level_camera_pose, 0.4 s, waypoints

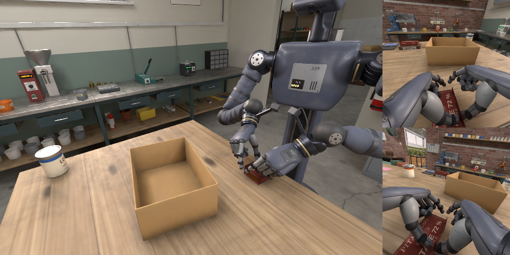R 187 398 505, 16 85 -51, -82 -18 -55, 52, tips 12 1 124, 15 93 125, 6 43 74, -10 41 66, -22 39 59. L 204 397 484, -38 79 49, 83 4 56, 52, tips 15 -1 124, 15 -92 126, 6 -44 74, -10 -41 66, -22 -39 60. Base. Camera 435, -2 45 89, 100 5 0
R547600376516585449418482445052t500500500i500500500m500500500r500500500l500500500 L551599371462579549583504556052t500500500i500500500m500500500r500500500l500500500 B500500500

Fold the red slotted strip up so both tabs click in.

R545600379516585449418482446049t508503501i500499500m500500499r500500499 L551601371462579548582505556051t495499500
